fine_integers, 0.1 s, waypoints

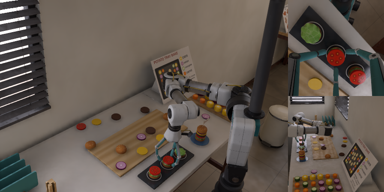R 338 58 47, 0 0 -100, 21 98 0, 66, tips 0 -39 199, 34 20 199, -34 20 199. Base. Camera 253 1158 1113, 18 -82 -54, -96 -27 9
33807,5802,4703,-3378,-31230,6,6601,0,-3927,19896,3402,1962,19930,-3446,1968,19909,0,0,0

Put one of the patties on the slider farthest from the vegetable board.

34526,5187,7218,-3331,-31255,56,6901,0,-4068,19896,3559,2022,19932,-3585,2029,19910,7,-102,0
